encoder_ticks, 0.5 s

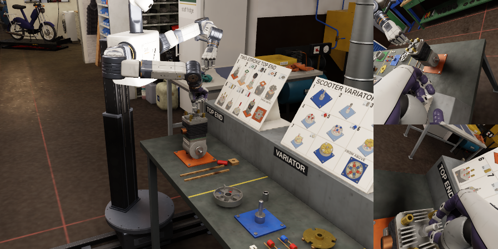R joints 98 59 -102 91 129 -73 -74, 510 -257 248, 0 -1 -100, -16 99 -1, 0, tips 11 37 124, 18 57 126, 7 44 66, -10 40 59, -21 40 53. L joints 120 63 -112 124 124 -55 -34, 396 153 322, -1 0 -100, -7 100 0, 15, tips 17 -26 106, 17 -68 107, 7 -43 74, -10 -40 66, -22 -40 59. Torso joints 797. Base. Camera 1150 -1701 787, -40 84 -36, 91 43 -1
3163,2719,890,3089,3514,1219,1203,0,11,37,124,18,57,126,7,44,66,-10,40,59,-21,40,53,3416,2768,777,3464,3460,1419,1660,15,17,-26,106,17,-68,107,7,-43,74,-10,-40,66,-22,-40,59,797,0,0,2048

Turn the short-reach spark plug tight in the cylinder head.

3230,2853,816,3350,3103,1517,2031,0,21,54,118,19,41,119,7,45,63,-11,42,56,-21,41,51,3410,2769,772,3467,3453,1426,1658,15,17,-26,106,17,-68,107,6,-43,74,-10,-40,66,-21,-40,59,803,0,0,2048
